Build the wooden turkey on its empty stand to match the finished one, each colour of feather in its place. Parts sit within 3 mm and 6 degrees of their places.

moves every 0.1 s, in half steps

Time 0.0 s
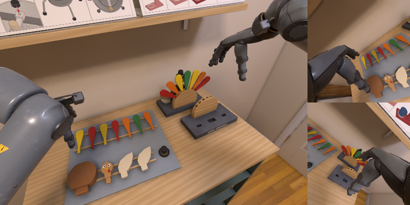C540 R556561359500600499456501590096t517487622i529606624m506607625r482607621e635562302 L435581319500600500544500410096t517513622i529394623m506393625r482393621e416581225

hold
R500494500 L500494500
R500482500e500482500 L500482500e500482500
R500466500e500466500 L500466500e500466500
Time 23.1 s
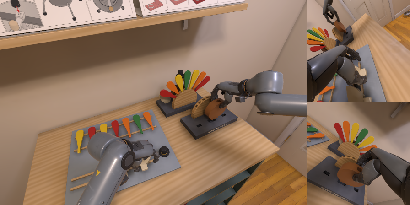C540 R567613377489598516459481589025t517524624i525566624m506566624r486542556e649554289 L486635319498600504417501445036t517489624i527418625m506456575r487459566e440612224

hold
hold
Rt503519495r500501500
R500498498
R498500498 L498502500t500495500i500505500
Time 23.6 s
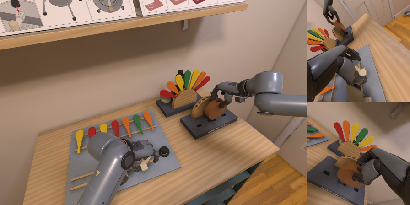C540 R567613377489598516459481589025t517524624i525566624m506566624r486543556e649554289 L486634319498600504416501445036t517489624i527418625m506456575r487459566e440612224

R496502499498500500500 L494504499t500490500i499510500
R494506499 L492508500i499509499m500500499
R492506498496502499500 L493510503t500499500i500502500m500500501
R494508499 L494510501500502500500t500498500i500502500m500500501
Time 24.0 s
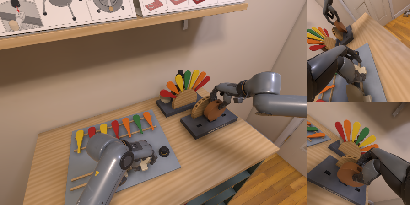C540 R566614377490598514459483590025t518524624i525566624m506566624r486543556e648556290 L484636319498600504416501445023t517481624i526427625m506456575r487459566e440612224

R496506501 L494508501t500492498i499511498m500500499r500500499
R500506500 L494508501t502478495i498523494m500500497r500500497
R500508500 L498508500t500499500i500501500m500500499r500501501
R500508500 L500510500t500506501i501491502m500500501
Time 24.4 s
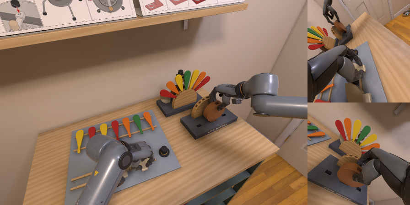C540 R565616377490599514460483590025t518524624i525566624m506566624r486543556e648557290 L483638319498600504416501446003t518468621i525442622m506456573r487459565e440612224

R500510498 L500510500r500500502
R500510500 L500510500
R500510500 L500510500t500502501
R500508500 L500510498
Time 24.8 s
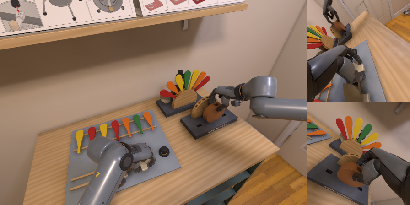C540 R565618377490599514460483590025t518524624i525566624m506566624r486543556e648559290 L483640320498600504416501446020t517479623i526428625m506456575r487460567e440612223

R500508500
R500508500 L500500500
R500508500
R500506500
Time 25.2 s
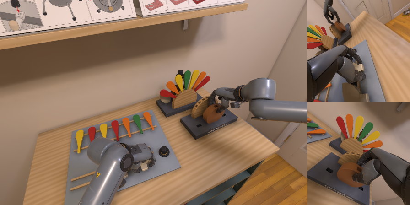C540 R565620377490599514460483590025t518524624i525566624m506566624r486543556e648560290 L483641319498600504416501446021t517480624i526428625m506456575r487460567e440612223

R500504500
R500506500
hold
hold
Rt501514497i499493498m500494498 Lt500495499i500503500
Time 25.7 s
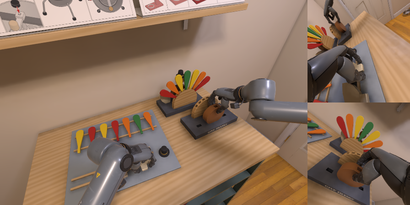C540 R565621377490598514460483590025t518524624i525566624m506566624r486543556e648560290 L483641319498600505416501446021t517480624i526428625m506456575r487460567e440612223

R500504500t500504500i500498500m500498500 L502500502t500493499i500504500
Rt500499500i500501500m500501500 Lt500494500i500504500
Rt500499500i500501500m500501500 Li500504500
Rt500498500i500502500m500502500 Lt500497500i500504500
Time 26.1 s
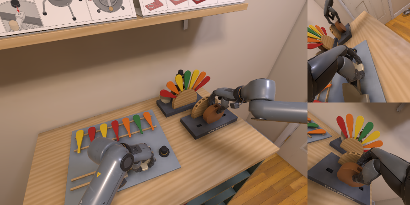C540 R565621377490599514460483590029t517522624i525567625m506567624r486543556e648560290 L484641320498600504416501446012t517473624i525433625m506456575r487460567e440612223

Rt500498500i500502500m500502500 Lt500496500i500504500
Rt500494500i501507500m500507500r500499502 Lt500496500i500504500
Rt500495500r500498506 Lt500498499i500502499
Rt500498500m500505500r500497506 Lt501493498i500508498m500500498r500500498
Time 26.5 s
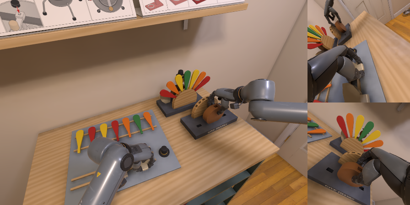C540 R565621377490599514460483590039t517518624i526573625m506572624r487542558e648561290 L484641320498600504416501446010t517472624i525435625m506456575r487460567e440612223

Ri500502500m500504500r500498507 Lt501487496i499513495m500500497r500500497
Ri500501500r500499505 Lt502486496i499514495
Rm500504501 Lt502485496i499514495m500500497r500500497
R498496500 L500498500m500500497r500500497
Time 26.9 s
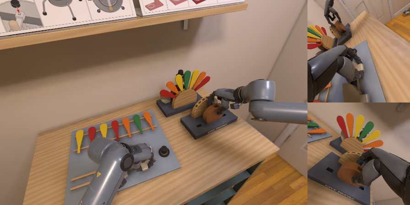C540 R565621377490598514460483590040t517518624i526575625m506573624r487540566e648561290 L484641320498600504416501446008t516471623i525437624m506456572r487460563e440612223

R498476498498500500500m500504501r500500501 L500478500504502501500m500500497
R496456497496502501500m500504500 L500456500511506504500m500500497r500500497
R480444496487508503500m500501500 L507438506519512506500
R463444492476514507500m500499500e481482531 L516428513525516509500t504485496m500500497r500499497
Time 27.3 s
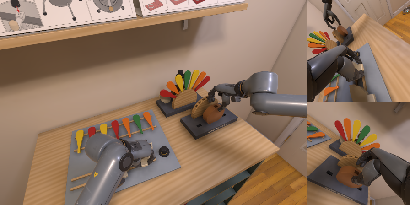C540 R564613376489599510463487592042t517518624i526575625m506578625r487540566e647557291 L484632320496599513413503450008t515471623i525437624m506456568r487459560e438611224

R451452492470516508500m500498500 L524440523526516511500
R450462494468516508500 L530456533528518512500m500500497r500499498
R450466494467516510500 L535466538531518510500
R451468492467516510500 L536472536531518510500
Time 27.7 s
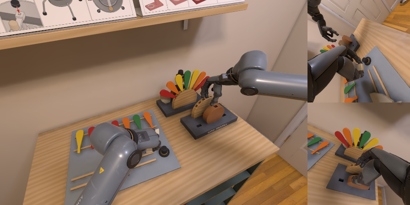C540 R552604374482598488475507596041t517518624i526575625m506576625r487540567e640557300 L490621327491593534407505463008t516471623i525437624m506456565r487458557e438610229

R451468490467516510500 L534472535531518510500m500499499r500499499
R451468492467516510500 L534472535529518510500
R450468494467516510500 L535472538529518510500e514496523
R452468494470516508500 L533472539530518512500e514496523
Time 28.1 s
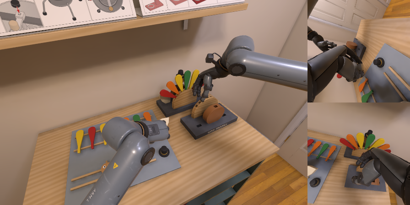C540 R541597372472590467485530594041t517518624i526575625m506576625r487540567e631559308 L498615336490583555403504477008t516471623i525437624m506455564r486457557e440609235

R453470492470516508500 L533474537530518512500
R453472490470516508500 L534474535531518510500
R458474494474514509500 L534472535531518510500
R468478496478512506500 L533474537529518510500
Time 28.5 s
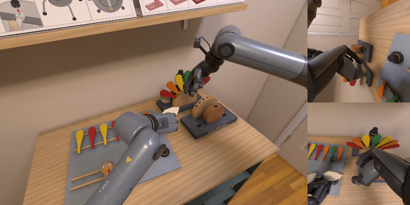C540 R531590369462579452493549587041t517518624i526575625m506576625r487540567e621559315 L505608345492567574400499491008t516471623i525437624m506455564r486457557e442608241

R478486496485508505500 L528478532525516509500
R484490497491504504500 L524482523521512508500
R492494498494502501500 L515486515515508505500
R496496499496502501500 L510490510510506502500
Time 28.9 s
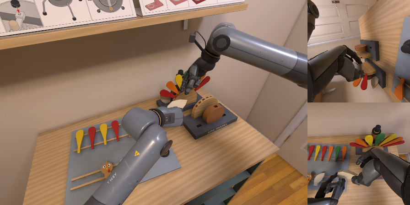C540 R527588369458574447496557582041t517518624i526575625m506576625r487540567e618559317 L511604351496555584400493500008t516471623i525437624m506455564r486457557e443606245

R498498500 L505496507506504501500t505485496
L503498505504502501500
hold
hold
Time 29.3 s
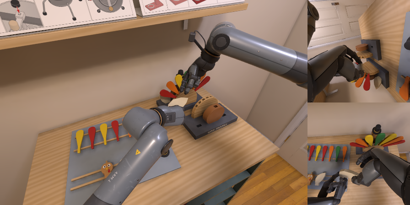C540 R527588369458573446496558582041t517518624i526575625m506576625r487540567e618559317 L511603353497552585400493501008t517471623i525437624m506455564r486457557e443606245

hold
hold
hold
R493520493498500498500t500505500i500495500m500494500
R485538483496498497500
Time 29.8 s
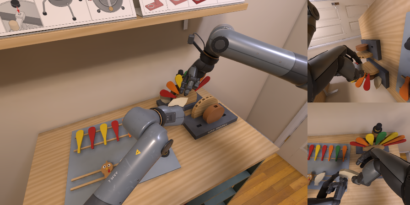C540 R526591367459573446496558581037t517520624i526573625m506573625r487540567e617559317 L512603353497552585400493501008t517471623i525437624m506455564r486457557e443606245

R480542476t499505500i500495500m500494500
R480536476t499505500i500495500m500494500
R486524481t500505500i500495500m500494500
R492514488t500505500i500495500m500494500
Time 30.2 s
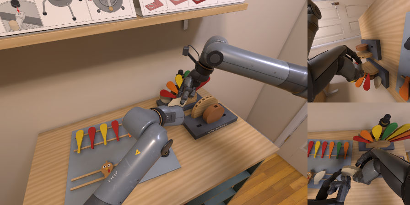C540 R522597363459573445496559581024t517526624i525567625m506565625r487540567e617563316 L511603353497552585400493501008t517471623i525437624m506455564r486457557e443606245

Rt500505500i500495500m500494500
R500502498t500505500i500495500m500494500
Rt500505500i500495500m500494500
Rt500506500i500495500m500494500
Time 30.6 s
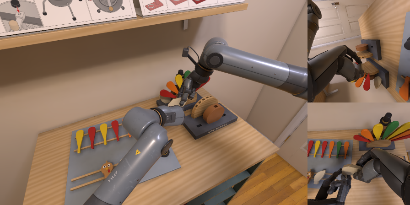C540 R522598362459573445496559581012t517531624i525561625m506558625r487540567e617563316 L511603353497552585400493501008t517471623i525437624m506455564r486457557e443606245

Rt500506500i499495500m500494500
Rt500501499i499495500m500499499
Ri499494500
Rt501508498i500498499m500495498
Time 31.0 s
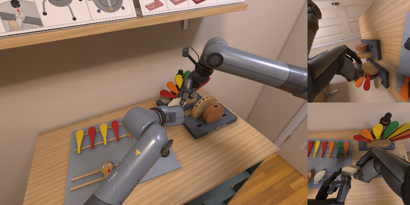C540 R522598363459573445496559581010t516531624i524556625m506557625r487540567e617563316 L511603353497552585400493501008t517471623i525437624m506455564r486457557e443606245

Rt501515497i500497498m500492498r500501498
Rt502521494i500495497m500490496r500500497
Ri499492497 Lt502488497i499510497
R500498500m500489495r500500497 Lt501496499i500503499
